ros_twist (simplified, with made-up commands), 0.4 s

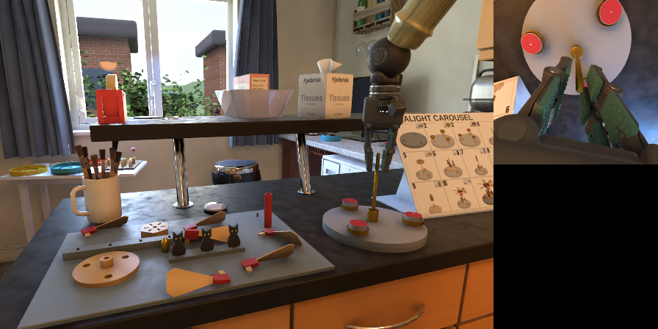R 464 -666 165, 2 -1 -100, 98 18 1, 21. Base. Camera 390 101 311, 47 -86 -21, -88 -48 0

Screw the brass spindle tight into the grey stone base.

twist: {linear: {x: 0.001, y: 0.000, z: 0.001}, angular: {x: 0.01, y: 0.01, z: 0.16}}
gripper: {position: 0.000}
cmd_vel: {linear: {x: 0.000, y: 0.000}, angular: {z: 0.000}}
